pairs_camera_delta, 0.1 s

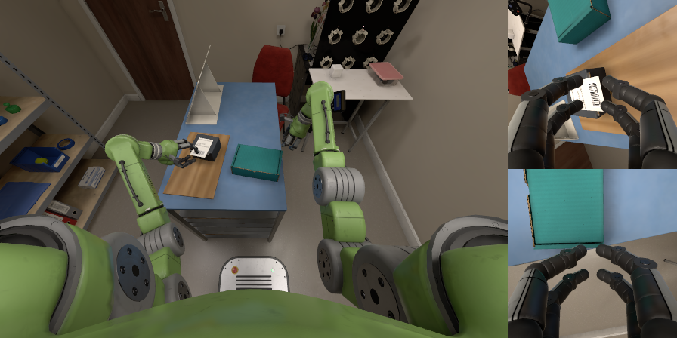R 152 -115 760, -25 48 84, 19 -83 53, 11, tips 18 -14 146, 18 13 146, -18 13 146, -18 -13 147. L -266 -63 727, 49 -1 87, -40 89 23, 23, tips 18 20 147, 18 -20 147, -18 -20 147, -18 19 146. Base. Head 0 57. Camera 1570, 0 -54 -84

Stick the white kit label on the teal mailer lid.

R: position x=+0 y=+0 z=+0 grip=+1 thumb thumb_x=+0 thumb_y=-1 thumb_z=+0 index index_x=+0 index_y=+1 index_z=+0 middle middle_x=+0 middle_y=+1 middle_z=+0 ring ring_x=+0 ring_y=-1 ring_z=+0 | L: position x=-46 y=+6 z=-1 rotation rx=+6.9 ry=+5.9 rz=+2.7 thumb thumb_x=+0 thumb_y=+0 thumb_z=+0 index index_x=+0 index_y=+0 index_z=+0 middle middle_x=+0 middle_y=+0 middle_z=+0 ring ring_x=+0 ring_y=+0 ring_z=+0 | base forward=+0 left=+0 turn_left=+0.0
